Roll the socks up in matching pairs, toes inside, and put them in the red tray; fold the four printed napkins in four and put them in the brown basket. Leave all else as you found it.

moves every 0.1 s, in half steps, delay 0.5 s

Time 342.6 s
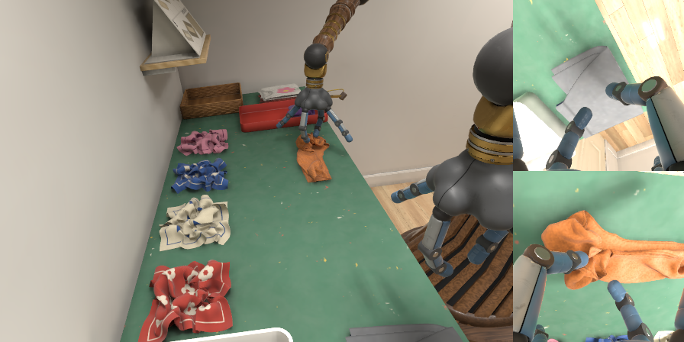C531 R535642538491599489441485420046t500467679i646500657m500533679r357500660e596535627 L563600341500600500595500531035t500527679i646500657m500473679r354500658e667534326

hold
hold
hold
R502500502
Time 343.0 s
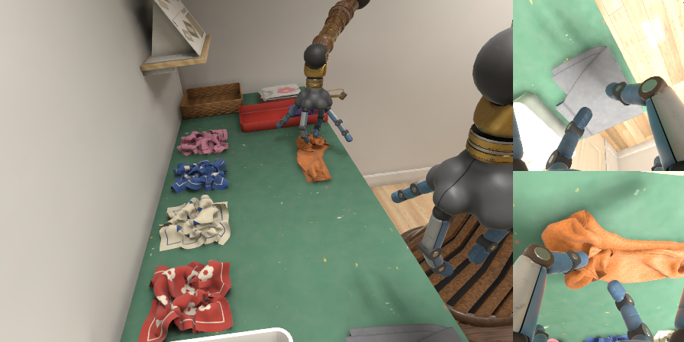C531 R535642538491599489441485421046t500467679i646500657m500533679r357500660e596539628 L563600341500600500595500531035t500527679i646500657m500473679r354500658e666537325

hold
Rt500497500m500503500
R503498512500494500500t500492500m500508500
R503496522498488500500t500490500m500510500
R502494526498486500500t500493500
R502494528498486502500
R504496526498484502500
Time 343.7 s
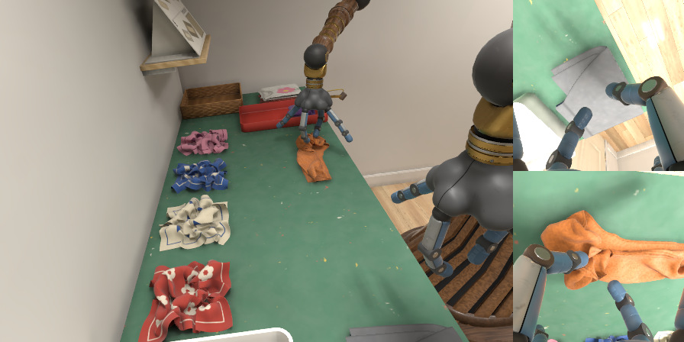C531 R535643538491599488441486420046t500467679i646500657m500533679r357500660e596539629 L563600341500600500595500531035t500527679i646500657m500473679r354500658e666538324

R504496526498484500500
R502494526500486500500
R504494526498486500500
R504494526498486500500
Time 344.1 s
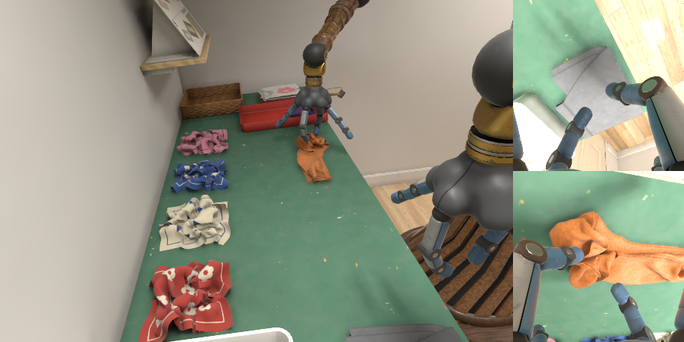C531 R535642542492599487448485416065t500457679i646500657m500542679r357500660e598535632 L563600341500600500595500531035t500527679i646500657m500473679r354500658e666538324

R502494526498486500500
R502496526498486500500
R503496524500486500500e498478508
R503496516500490500500
